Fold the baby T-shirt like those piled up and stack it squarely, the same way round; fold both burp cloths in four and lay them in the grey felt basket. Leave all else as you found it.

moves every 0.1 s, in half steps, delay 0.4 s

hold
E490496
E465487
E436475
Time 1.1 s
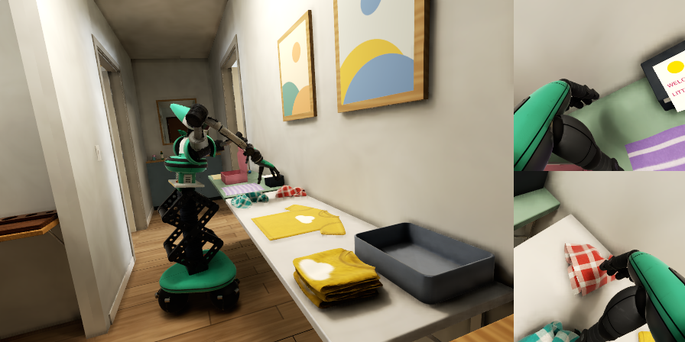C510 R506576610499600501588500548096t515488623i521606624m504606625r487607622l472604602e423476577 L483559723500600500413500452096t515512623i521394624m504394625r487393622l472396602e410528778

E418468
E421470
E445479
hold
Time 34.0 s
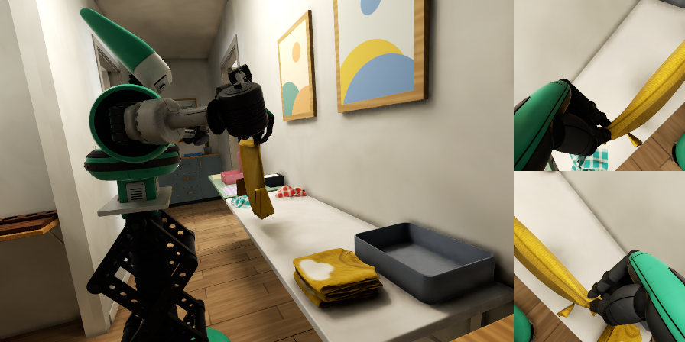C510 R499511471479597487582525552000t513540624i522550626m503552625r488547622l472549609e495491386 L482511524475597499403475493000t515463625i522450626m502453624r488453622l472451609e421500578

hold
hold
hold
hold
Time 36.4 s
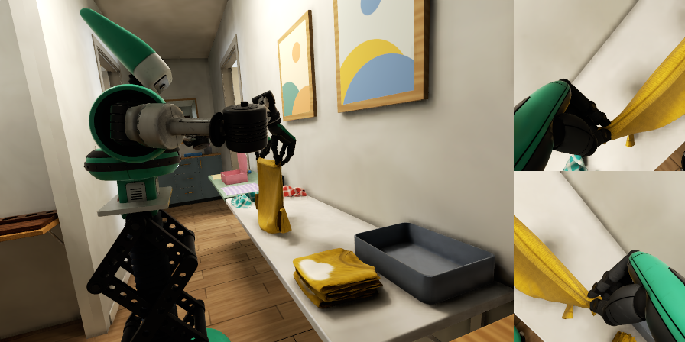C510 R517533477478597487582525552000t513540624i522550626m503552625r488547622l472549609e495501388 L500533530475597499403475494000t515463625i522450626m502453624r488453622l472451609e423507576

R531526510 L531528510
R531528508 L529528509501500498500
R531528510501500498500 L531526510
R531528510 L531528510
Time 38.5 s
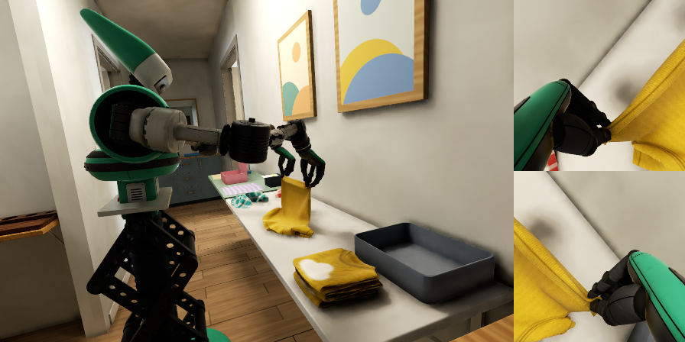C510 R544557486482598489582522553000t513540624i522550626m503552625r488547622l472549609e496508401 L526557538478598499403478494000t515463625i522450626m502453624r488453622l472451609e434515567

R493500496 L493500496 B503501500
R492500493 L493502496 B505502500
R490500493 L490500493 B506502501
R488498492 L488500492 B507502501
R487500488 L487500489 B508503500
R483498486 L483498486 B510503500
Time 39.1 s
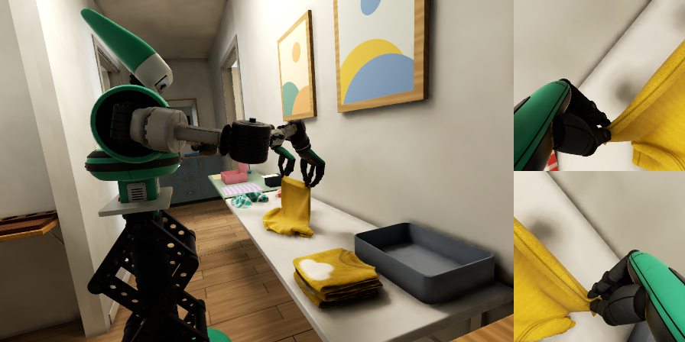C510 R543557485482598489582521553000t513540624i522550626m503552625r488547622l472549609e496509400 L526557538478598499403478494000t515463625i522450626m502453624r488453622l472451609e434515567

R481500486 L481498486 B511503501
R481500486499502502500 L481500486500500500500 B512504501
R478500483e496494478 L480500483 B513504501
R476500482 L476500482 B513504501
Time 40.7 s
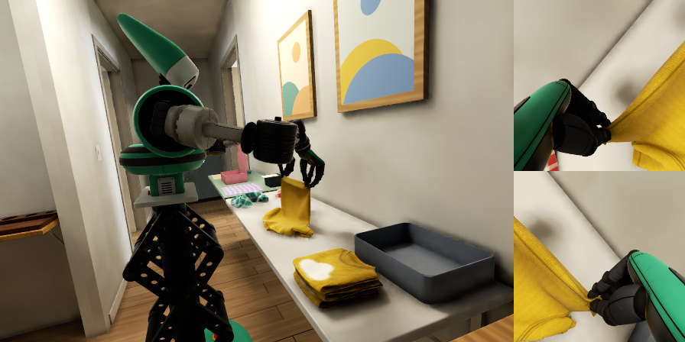C510 R543557486482598489582522553000t513540624i522550626m503552625r488547622l472549609e511509395 L526557538479598499402479494000t515463625i522450626m502453624r488453622l472451609e443517585

R476500482 L479498481 B513504501
R480500485 L482500484 B512504500
R482500486 L482500486 B511504500
R482498486 L481498487 B510503501
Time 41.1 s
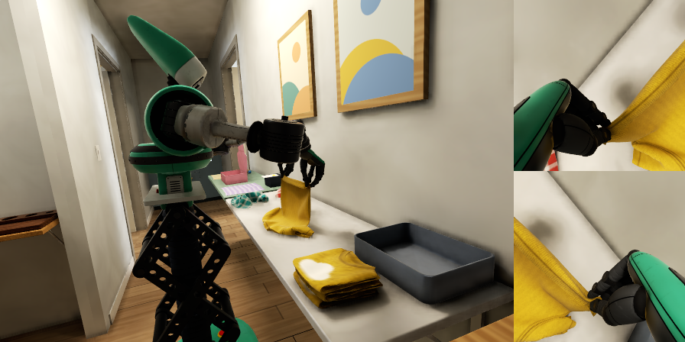C510 R543557486482598488582522553000t513540624i522550626m503552625r488547622l472549609e514509394 L526557538479598499403479493000t515463625i522450626m502453624r488453622l472451609e446518590

R485498489 L484500491 B508503501
R487500489e497492491 L487500489499502502500 B507503500
R489500490 L490498492 B506502500
R492498493 L491498495 B505501501
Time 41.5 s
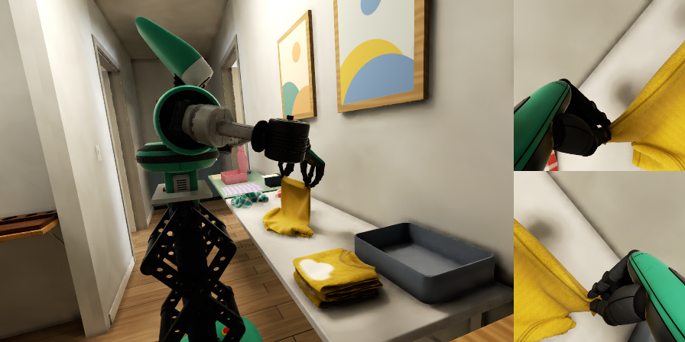C510 R543557486482598489583521552000t513540624i522550626m503552625r488547622l472549609e517509393 L526557538479598499403479493000t515463625i522450626m502453624r488453622l472451609e450518593

R495498496499500502500 L494498494 B504501500
R497500497
hold
hold
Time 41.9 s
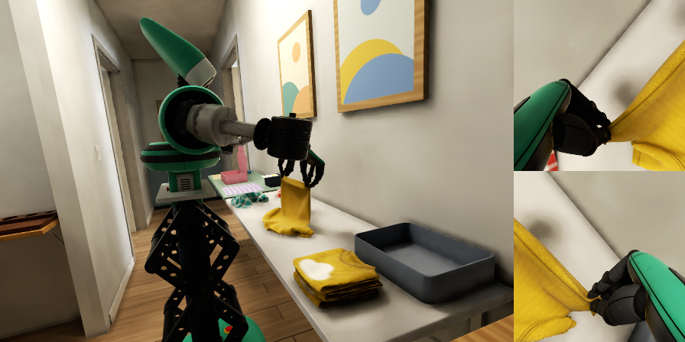C510 R543557486482598488582522552000t513540624i522550626m503552625r488547622l472549609e519508393 L526557538478598499403478494000t515463625i522450626m502453624r488453622l472451609e452519596

R498498499
hold
hold
R508506503 L508506503
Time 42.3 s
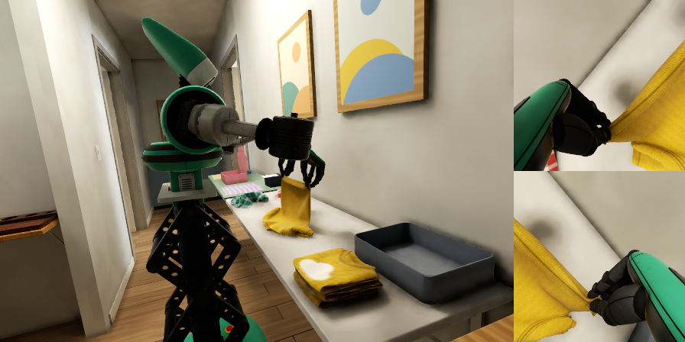C510 R543557486481597488582522552000t513540624i522550626m503552625r488547622l472549609e520508393 L526557538478597499403478494000t515463625i522450626m502453624r488453622l472451609e453519596

R513514504 L513514504
R521522507 L521522507
R527528509 L526528511
R530530510501500498500 L530532510501500498500
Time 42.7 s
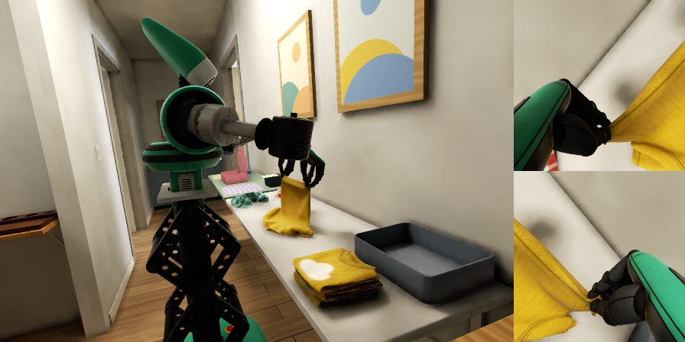C510 R544557486481597488582522552000t513540624i522550626m503552625r488547622l472549609e520508393 L527557538478598499403478494000t515463625i522450626m502453624r488453622l472451609e453519596

R530530510 L530532510
R530530510501500498500 L528530509
R530530510501500496500 L528530511501500496500
R528532509 L528530511
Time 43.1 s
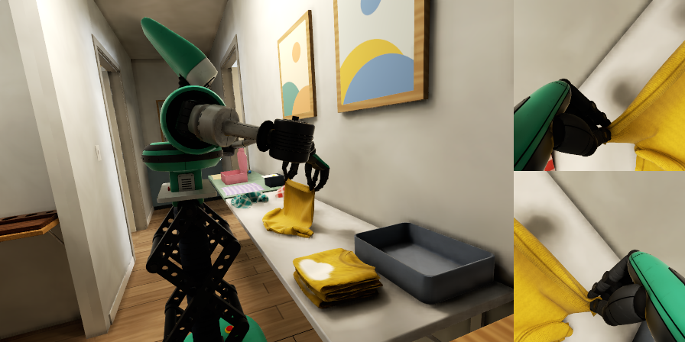C510 R549563487481597488582523552000t513540624i522550626m503552625r488547622l472549609e520510395 L532562540478597499403478494000t515463625i522450626m502453624r488453622l472451609e454520595

R529532507 L528530509
R530530510501500498500 L528532509499500497500
R528530509501500496500 L528532509499498496500
R527532509 L528532509
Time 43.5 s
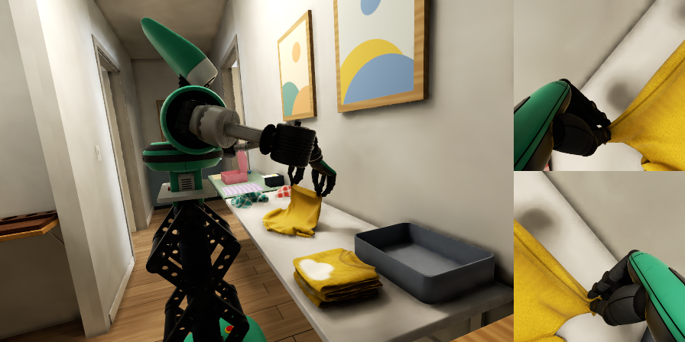C510 R555569490482598489583521552000t513540624i522550626m503552625r488547622l472549609e521513399 L538569542479598499402479494000t515463625i522450626m502453624r488453622l472451609e456523593

R529532507503500497500 L528532509501500496500
R528532509 L528532509
R529532507501500496500 L528532511499500496500
R528532509501500496500e503506518 L528530509499500496500
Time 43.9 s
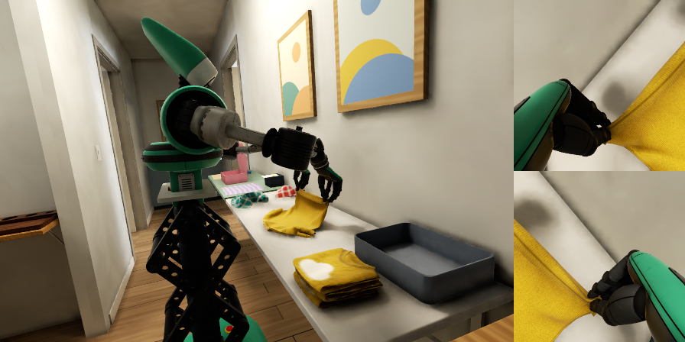C510 R562577492484598489583520553000t513540624i522550626m503552625r488547622l472549609e522516403 L545577544481598499402480493000t515463625i522450626m502453624r488453622l472451609e458525590

R528532509503500497500e503506518 L528530509501500496500
R528528509504500495500 L528530509502500494500
R529530507502500494500 L528532511500500494500
R530528510502500494500 L530530510500500494500
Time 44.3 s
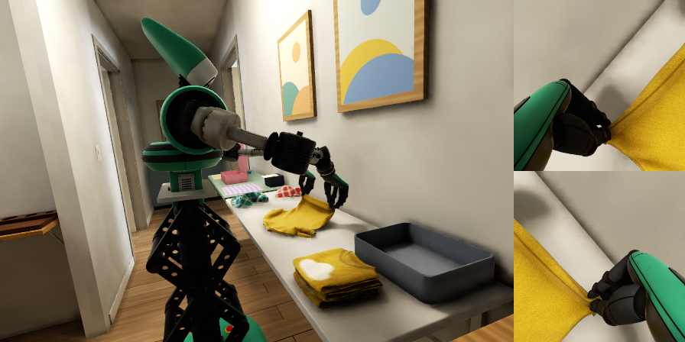C510 R568584494485598490583518553000t513540624i522550626m503552625r488547622l472549609e522519407 L551584546483598498402483494000t515463625i522450626m502453624r488453622l472451609e460527587

R530528510504500495500 L530528512502500494500
R531528508504500495500 L530528510500500494500
R531528508504500493500 L530526510501500492500
R525522506 L525522508
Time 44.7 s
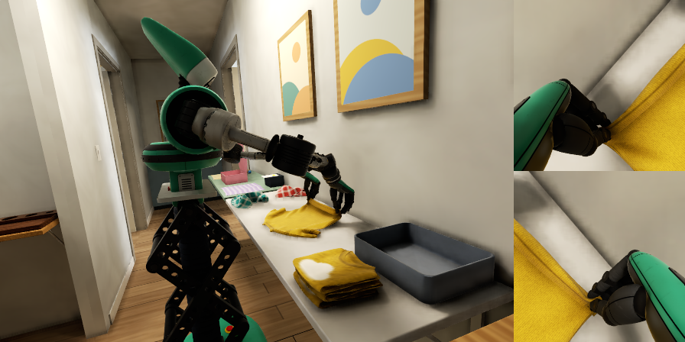C510 R575591496488599492583514553000t513540624i522550626m503552625r488547622l472549609e523521411 L558591548486599499401486494000t515463625i522450626m502453624r488453622l472451609e463529583

R517514506501500496500 L517514506502500494500
R509506503501500496500 L509506505
hold
hold
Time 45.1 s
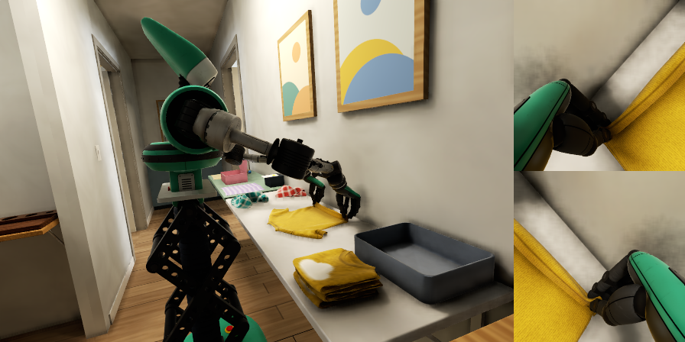C510 R582597498492600495584510554000t513540624i522550626m503552625r488547622l472549609e523523416 L565597551490600499401490494000t515463625i522450626m502453624r488453622l472451609e466531579

hold
hold
hold
Rt508538479
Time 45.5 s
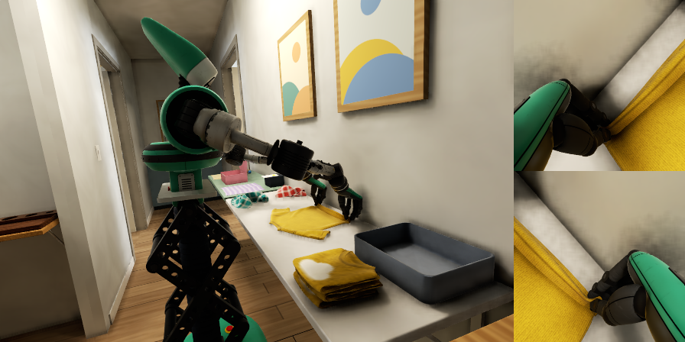C510 R583598499493600496584508554000t513540624i522550626m503552625r488547622l472549609e523524418 L566598551492600500401492494000t515463625i522450626m502453624r488453622l472451609e467532578

Rt506526487i498487494m502496497r499507501l498506501 L498498499t503473487i498513494m502503497r499493501l498494502
R498498499t503500498i499508500m501511500r499516501l498516502 Lt501499498i499493500m501486501r498483501l498482502
R498496499t502481500i499520500m501517500r500524500l499523501 L500496500t500517500i499483500m500479501r500477501l500475500
Rt502477501i500523499m501515500r500517500l502521499 Lt499522501i499479500m501477501r500479500
Rt501479501i500519499m500514500r501508499 L499496497i499481499m501483500r501489499l502491499
R498498499t500492500i500508499m500508500r501506499 Lt500507500i500490499m501492500r501495499l501495499
R498496499t500499500i500501500m500504500 L498498499i500497500r501498499
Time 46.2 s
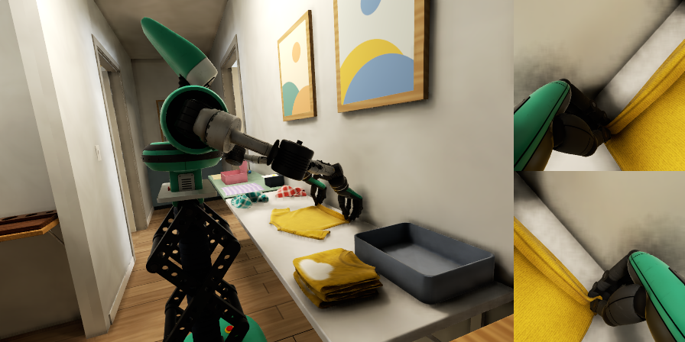C510 R583598499493600496584508554000t513541623i521553626m504555625r487554623l471555610e523524418 L566598551492600500401492494000t515461624i522447626m503449625r487446623l470444611e467532578

Rl500501500
L498498499
R498498499 Le503494505
L500498500
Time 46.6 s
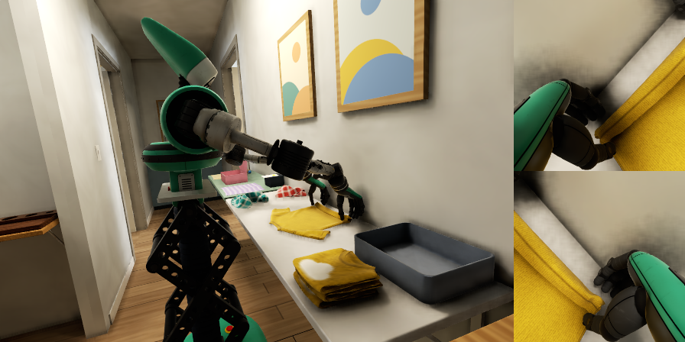C510 R583598499493600496584508554041t515518624i521576625m504574625r488571622l472576609e523524418 L566598551492600500401492494041t515481625i521426625m504425625r487426622l472425609e467532578

hold
hold
R499478497503500497500 L497478501499498496500
R496458492507500492500 L492458504499498489500
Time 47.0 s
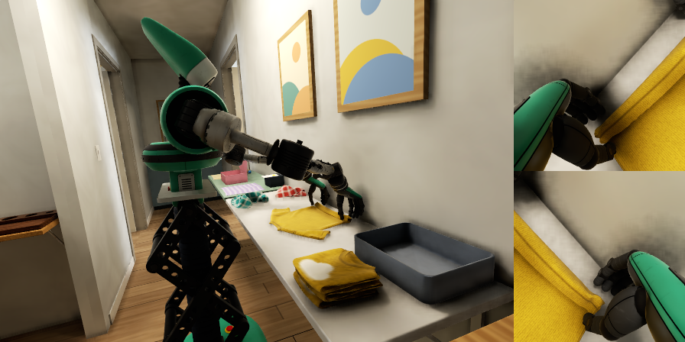C510 R583598499493600496584508554040t515519624i521575625m504574625r488575622l472577609e523524417 L566597551492600500401492494041t515481624i521425626m504425625r488425622l472423609e467531578

R490446486507500492500e499480458 L482448503499502489500
R481448481504498493500e498478455 L472448503499504491500
R471456474503494497500e492480447 L459454503497512495500
R457466465500490500500e486482441 L445466501498520499500
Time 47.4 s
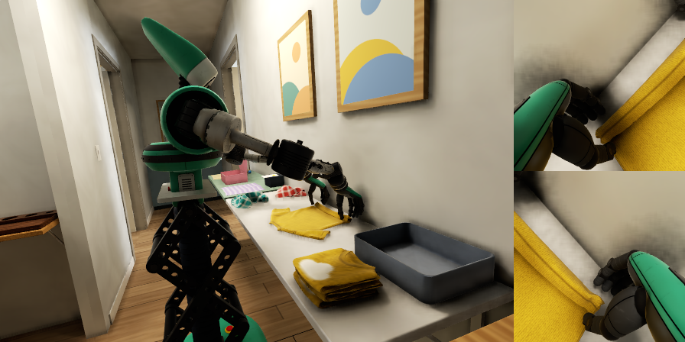C510 R583596499494600496584507554040t515519624i521575625m504574625r488575622l472577609e523524416 L566596551493600500400493493041t515481624i521425626m504425625r488425622l472423609e466531580

R444474458500488500500e479480436 L434474497500530500500
R437480456500486500500 L426480495502536501500
R437488456499486502500 L424486494499536502500
R442494460499486502500 L429494493499534502500
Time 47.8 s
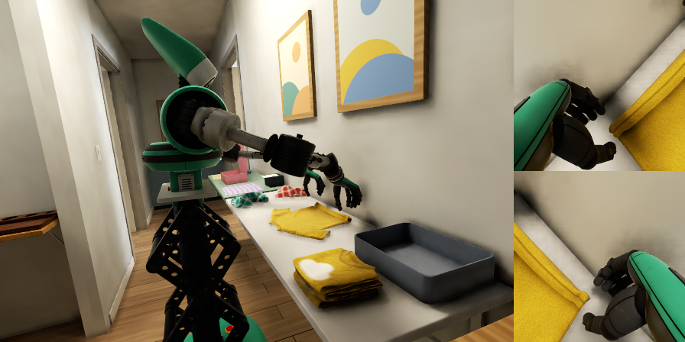C510 R579585495500600500583500555040t515519624i521575625m504574625r488575622l472577609e521520405 L560585552500600499400500497041t515481624i521425626m504425625r488425622l472423609e459528588

R449498464499488502500 L439498495499532502500
R452502467499490504500 L445502494499530502500
R453506470499492502500 L447504495499528502500
R454508472499492502500 L447508493499528502500
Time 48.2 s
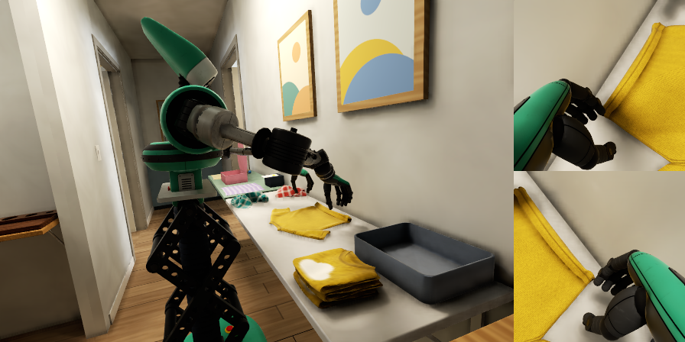C510 R567580485501600500578499563040t515519624i521575625m504574625r488575622l472577609e516516392 L545580551501600500402501521041t515481624i521425626m504425625r488425622l472423609e447523596

R456510473499492502500 L450510492500530500500
R459512476500494500500 L454512493500528500500
R468514481500496500500 L464514494499522502500
R479512487499496502500 L476512496497516501500
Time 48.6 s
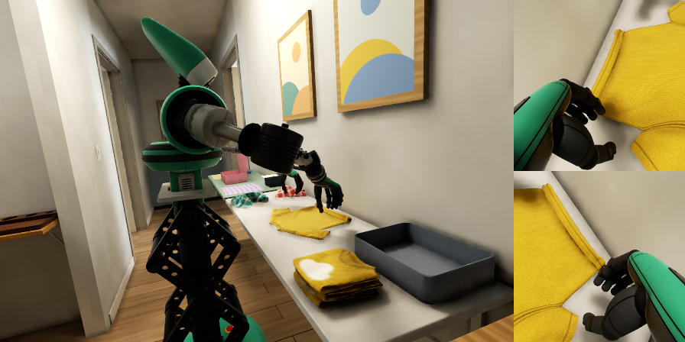C510 R556580478501600500572500569040t515519624i521575625m504574625r488575622l472577609e510513382 L532580550500600500409500542041t515481624i521425626m504425625r488425622l472423609e438519601

R487506494 L488506498
L497502501500502500500
R500500500 L500500500
hold
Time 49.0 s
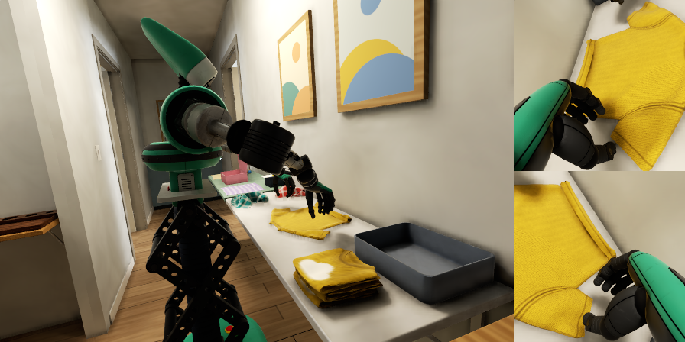C510 R547583473501600500569500572040t515519624i521575625m504574625r488575622l472577609e505511377 L522583548500600500420500560041t515481624i521425626m504425625r488425622l472423609e432517603

R500502500 L500502500
R497516503 L497518497
R494534506 L494534494
R494542506 L494542492500502500500
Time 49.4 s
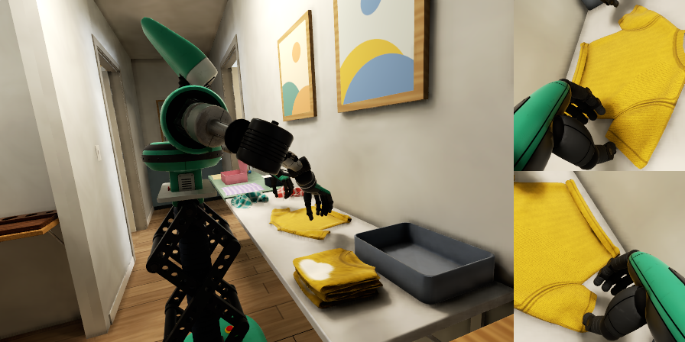C510 R546584472500600500568500573040t515519624i521575625m504574625r488575622l472577609e504511376 L521584548500600500422500563041t515481624i521425626m504425625r488425622l472423609e431516603

R492542504 L494542492
R492542506 L494542492
R494538504501500498500e503514509 L494538492502500501500
R495524503 L497524495
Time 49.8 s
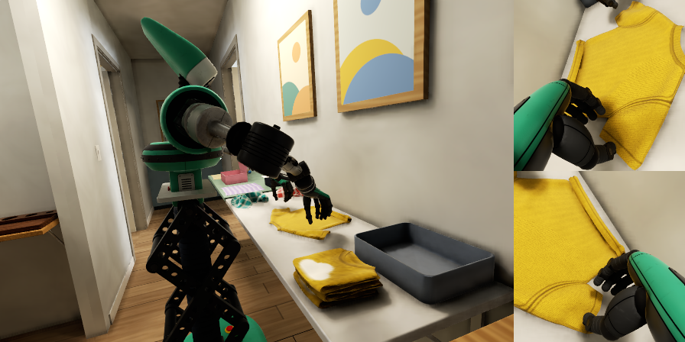C510 R545589473499600500568501573040t515519624i521575625m504574625r488575622l472577609e505513377 L520589547500600500422500563041t515481624i521425626m504425625r488425622l472423609e431518602

hold
hold
hold
hold
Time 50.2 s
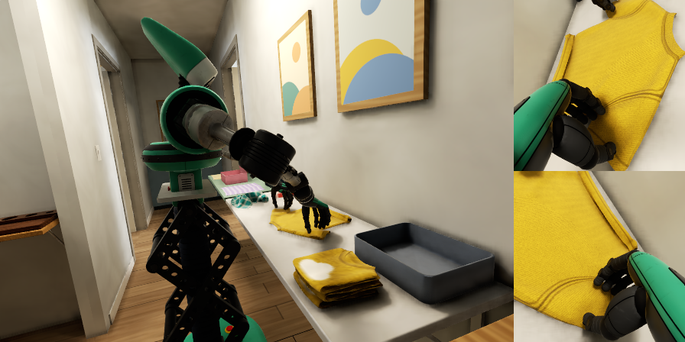C510 R544597474500600500568500573040t515519624i521575625m504574625r488575622l472577609e505517379 L519597546499600500423499563041t515481624i521425626m504425625r488425622l472423609e432522601

hold
R500500500 L500500500
R500502500 L498502499
hold
R499502502 L500502500
R499502502
R500502500 L500502500
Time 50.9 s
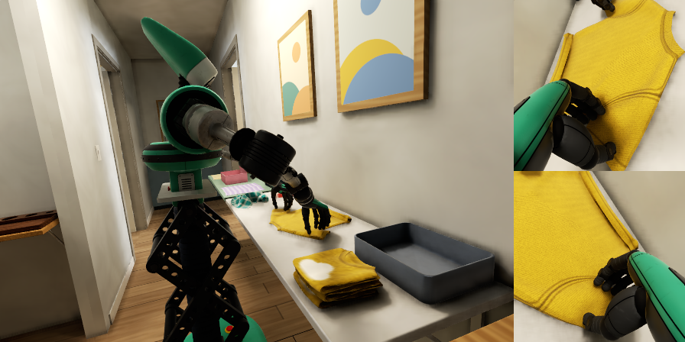C510 R544598474500600500568500573040t515519624i521575625m504574625r488575622l472577609e505517380 L519598546500600500423499563041t515481624i521425626m504425625r488425622l472423609e432522600

R500502500 L500502500
R500502500 L500504500
R500502500
R500502500 L500502500
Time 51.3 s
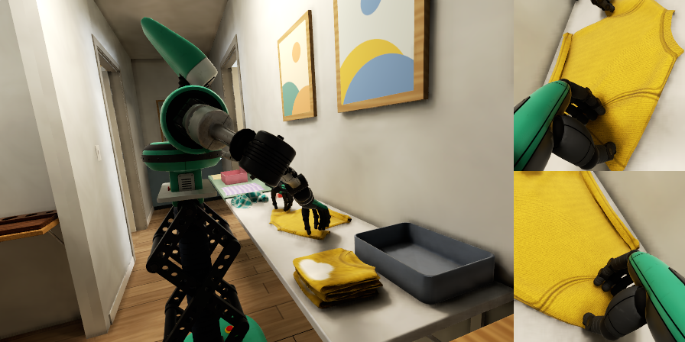C510 R544598474500600500568500573040t515519624i521575625m504574625r488575622l472577609e505518380 L519598546499600500423499563041t515481624i521425626m504425625r488425622l472423609e432522600

hold
hold
hold
hold
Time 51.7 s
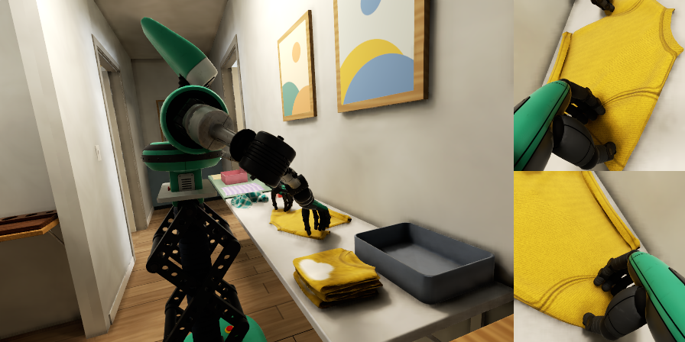C510 R544599474500600500568500573040t515519624i521575625m504574625r488575622l472577609e505518380 L519599546499600500423499563041t515481624i521425626m504425625r488425622l472423609e433523600

R496500499 L498500499
R492502497 L494500500
R486502498500502500500 L489502501
R482502498 L485502499500502500500
R478502497500502500500 L482502498
R478502497500502500500 L482502498500502500500
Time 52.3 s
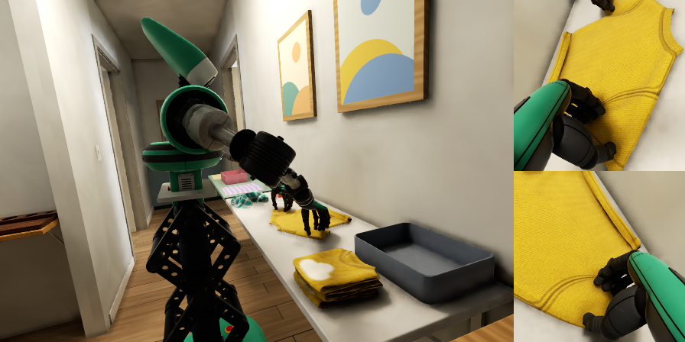C510 R543599474500600500568500573040t515519624i521575625m504574625r488575622l472577609e505518380 L519599546499600500423499563041t515481624i521425626m504425625r488425622l472423609e433523600

R477502499500502500500 L482502498500502500500
R475504498500502500500 L481502500500502500500
R476502496 L482504498500502500500
R476502496500502500500 L484504499500502500500
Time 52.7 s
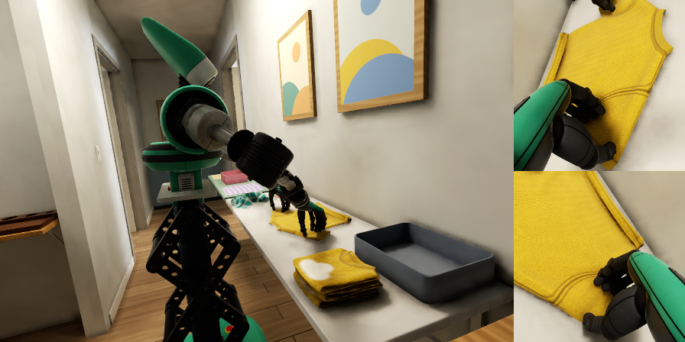C510 R539600473500600500570500572040t515519624i521575625m504574625r488575622l472577609e504519379 L515600545500600500423499564041t515481624i521425626m504425625r488425622l472423609e431522601

R478502497 L483504501499502502500
R477502499500502500500 L481502500499504502500
R478504497500502500500 L480502498
R478502497499502502500 L482504498500502500500
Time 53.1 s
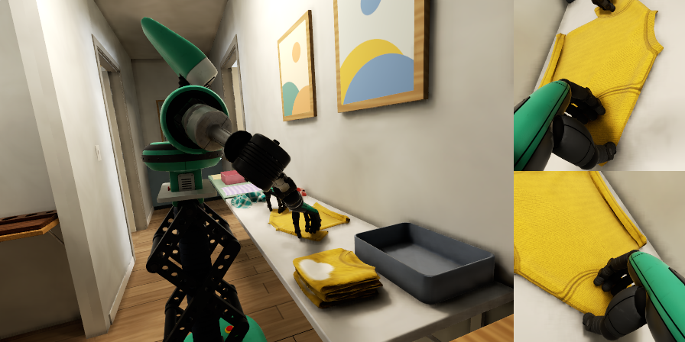C510 R534600473500600500571500571040t515519624i521575625m504574625r488575622l472577609e502519378 L512600545500600500424500565041t515481624i521425626m504425625r488425622l472423609e428521601

R478502497499502502500i500499500 L483502501i500501499
R484502497 L485502499m500501500
R490502499 L492502499
hold
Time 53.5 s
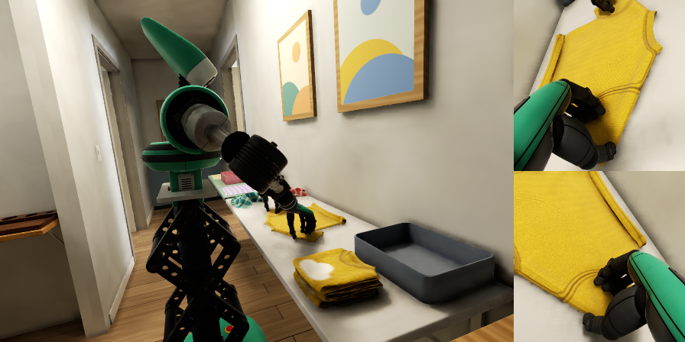C510 R529601472501600500572499570040t515519624i521575625m504574625r488575622l472577609e500520376 L508601545500600500426500567041t515481624i521425626m504425625r488425622l472423609e426519602

R498502499i500499501
Rm500500501
Li500500501
R496504499i501499500 L496502499
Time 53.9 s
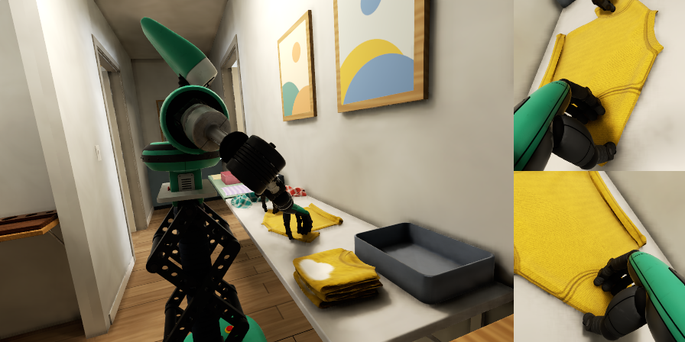C510 R526600472500600500572499569040t515519624i521574625m504574625r488575622l472577609e499520376 L506601545500600500426500567040t515481624i521426625m504426625r488425622l472423609e424518603

R492504497 L494502498i500500501
R487502496 L489502496m500499500
R483502494 L483502494
R481502494 L481502494
R479502493m500500499 L481502494
R481502494i500500499 L483502494i500500499
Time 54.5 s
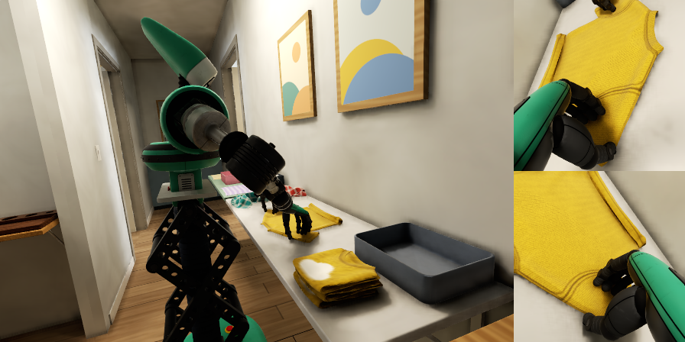C510 R526600472501600501572499569040t515519624i521574626m504574626r488575622l472577609e499520375 L505601545500600500426500567040t515481624i521426626m504426625r488425622l472423609e424518603

R487502494i499500499 L487502496
R493502496 L491502497
R496502499
hold
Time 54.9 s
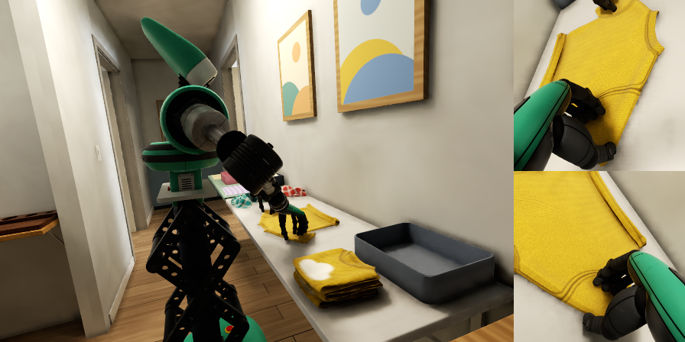C510 R522600471500600500572499569040t515519624i522574626m504574626r488575622l472577609e497519374 L502601544500600500426500567041t515481624i521426626m504425625r488425622l472423609e421517603

hold
Rm500500501
R501492503 L503492499500498500500i500500501
R503476505 L508476496500492500500
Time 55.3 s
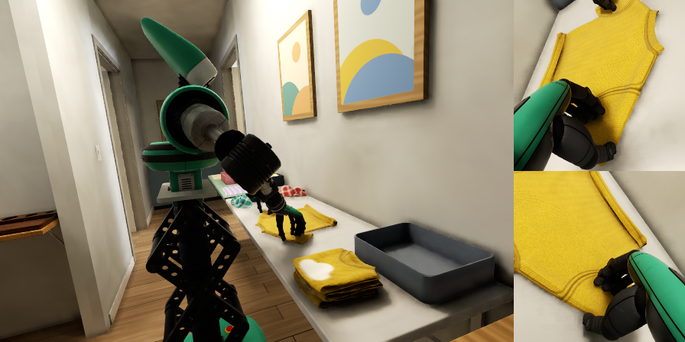C510 R520601470500600500572500569040t515519624i521574625m504574625r488575622l472577609e497519373 L500601543500600500426500567041t515481624i521426625m504425625r488425622l472423609e420516603

R510470509 L515468492500484500500
R516474514 L520472490499478502500
R520484517500502500500 L525482489499472502500
R521492520500504500500 L529492489500470500500
R522498522500506500500 L531498489501468498500
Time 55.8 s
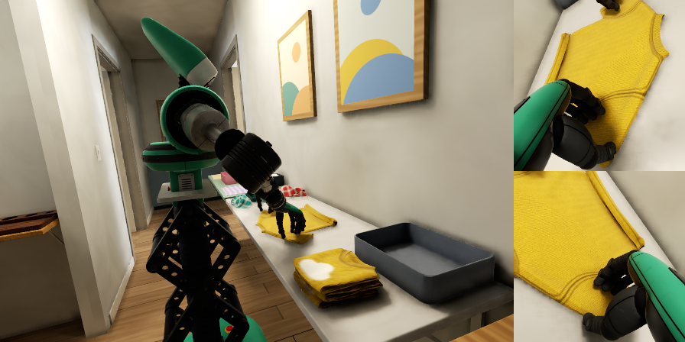C510 R520597471500600500572500569040t515519624i521574625m504574626r488575622l472577609e497518373 L501598543500600500423500564041t515481624i521425626m504425625r488425622l472423609e420516603

R524498523500506500500 L531500489500466500500
R528498524500506500500 L535498490500466500500
R530500525500508500500 L537498491501468498500
R532500525500508500500 L539498492501470498500
